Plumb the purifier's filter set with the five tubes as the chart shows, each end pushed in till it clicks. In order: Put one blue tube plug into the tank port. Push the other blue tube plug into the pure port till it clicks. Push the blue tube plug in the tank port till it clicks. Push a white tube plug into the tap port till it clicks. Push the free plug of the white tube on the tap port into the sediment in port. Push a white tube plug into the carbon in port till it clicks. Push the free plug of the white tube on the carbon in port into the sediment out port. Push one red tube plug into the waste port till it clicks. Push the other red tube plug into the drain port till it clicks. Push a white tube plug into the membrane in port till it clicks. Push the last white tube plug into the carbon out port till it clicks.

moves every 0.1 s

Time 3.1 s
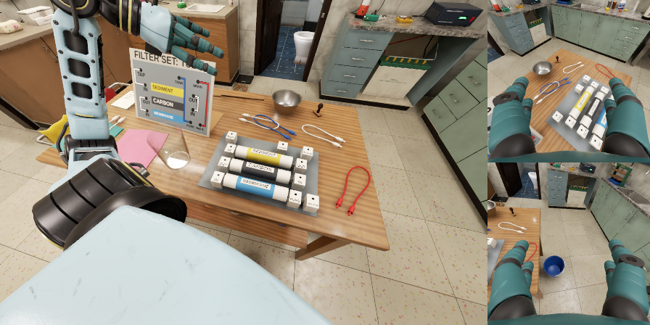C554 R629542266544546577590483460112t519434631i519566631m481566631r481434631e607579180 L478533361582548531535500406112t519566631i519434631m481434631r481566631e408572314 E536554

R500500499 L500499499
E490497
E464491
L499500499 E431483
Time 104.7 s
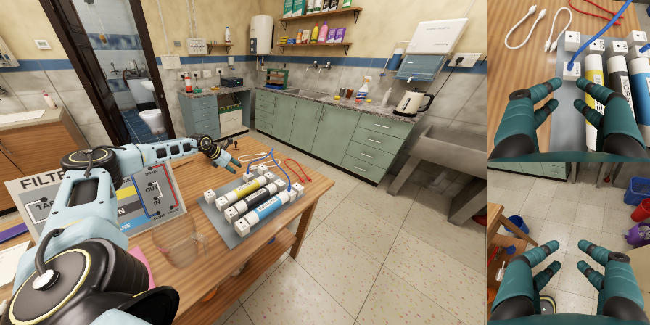C535 R649559271540574554581500441026t518479631i519521631m481521631r481480631e617570186 L487605403552577536566490425019t519518630i519483630m481477630r481516630e414551322 E537534

L481452488477476491500
L482458490476475490500t500501500
L482463491476475490500
L482468491476474490500
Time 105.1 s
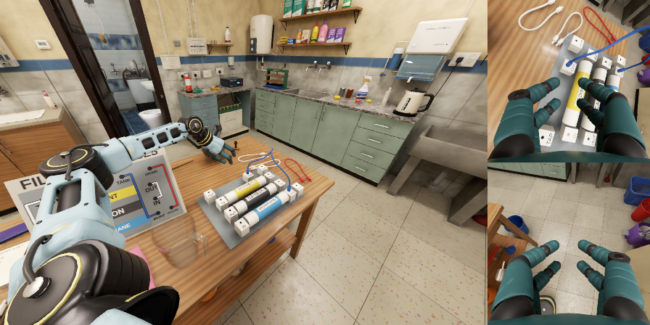C535 R649559271540574554581500441026t518479631i519521631m481521631r481480631e617570186 L481590399552580530581466452025t519521631i519480631m481480631r481520631e410550318 E537534

L482471492476474490500
L481476492476474490500
L481479493477474490500
L480484493477475490500
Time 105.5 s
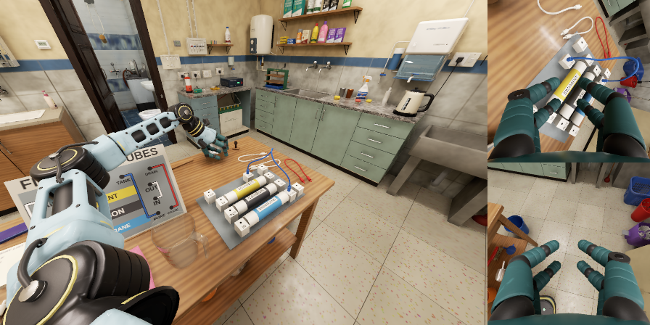C535 R649559271540574554581500441026t518479631i519521631m481521631r481480631e617570186 L475582397554581524584448489025t519521631i519480631m481480631r481520631e409549317 E537534

L480488493478476491500
L482493494481480492500
L485496496485484494500
L491497497490490496500
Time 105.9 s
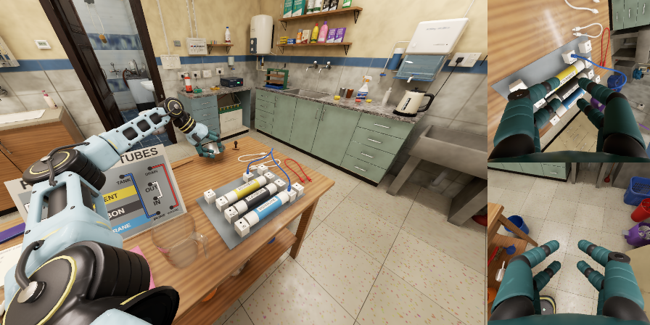C535 R649559271540574554581500441026t518479631i519521631m481521631r481480631e617570186 L469579395556580520577440521025t519521631i519480631m481480631r481520631e407550316 E537534

hold
hold
hold
hold
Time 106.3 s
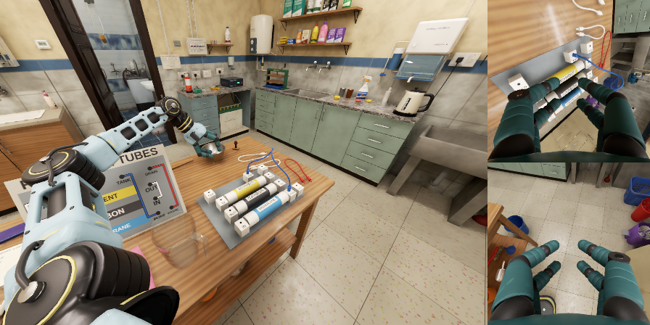C535 R649559271540574554581500441026t518479631i519521631m481521631r481480631e617570186 L468579395557580518575440528025t519521631i519480631m481480631r481520631e407550315 E537534

B502499500
B510496500
B520492500
L503501501 B530488499
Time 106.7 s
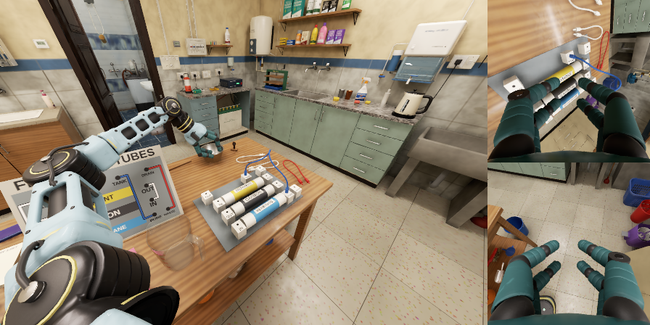C535 R649559272540574554581499441026t518479631i519521631m481521631r481480631e617570186 L468579395557580519575440528025t519521631i519480631m481480631r481520631e407550316 E537534

B539484499
B547481499
B551479499
B554478499
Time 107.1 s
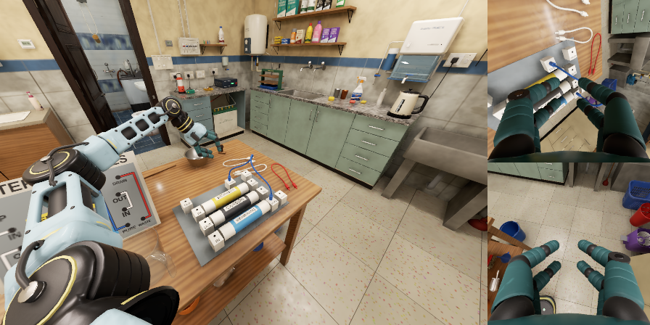C535 R649559272540574554581500441026t518479631i519521631m481521631r481480631e614570184 L468579395557580518575440528025t519521631i519480631m481480631r481520631e405550314 E537534

B555477499
B553478499
B549480499
B544482499
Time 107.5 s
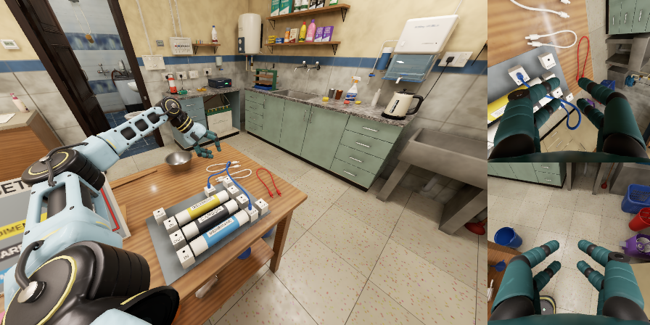C535 R649559271540574554581500441026t518479631i519521631m481521631r481480631e614570184 L467579395557580518575441528025t519521631i519480631m481480631r481520631e404550314 E537534

B537485499
B528489499
B518493499
B508497500
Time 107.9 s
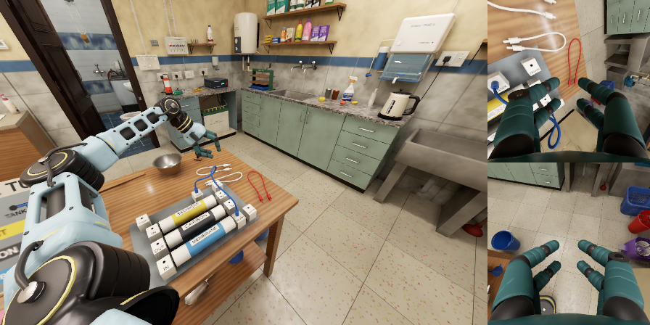C535 R648559271540575554581500441026t518479631i519521631m481521631r481480631e615569185 L467579394557580518576441528025t519521631i519480631m481480631r481520631e405550314 E537534

B506499500
B513498501
B524496501
B534495502
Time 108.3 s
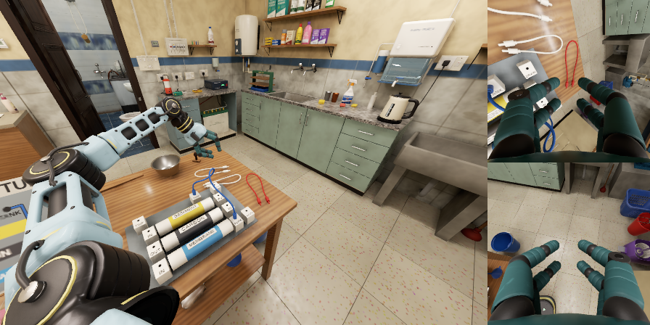C534 R649559272540574554581499441026t518479631i519521631m481521631r481480631e617570186 L468579395557580519575440527025t519521631i519480631m481480631r481520631e408550316 E537534

B543495502
B549494502
B552493502
B554492503
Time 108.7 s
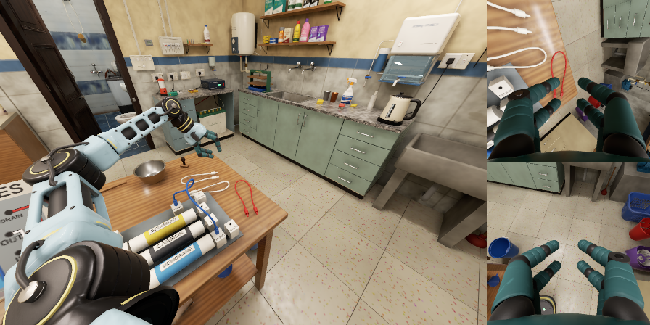C535 R649559271540574554581500441026t518479631i519521631m481521631r481480631e615570184 L468579395557580518575440528025t519521631i519480631m481480631r481520631e406550313 E537534

B555493503
B553493502
B548493502
B542494502
